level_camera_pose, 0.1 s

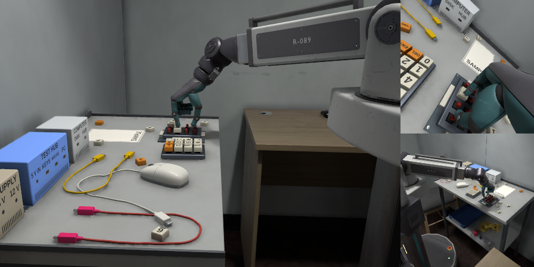R -40 296 1069, 7 100 -1, -99 7 7, 15, tips 15 24 122, 15 70 123, 6 36 87, -8 31 78, -18 32 70. Base. Camera 350, 0 29 96, 100 -2 0
R490574517507600499401507507015t500500500i500500500m500500500r500500500l500500500 B500500500

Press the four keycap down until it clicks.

R488573517509600499401509507019t500497500i501506499r499499499
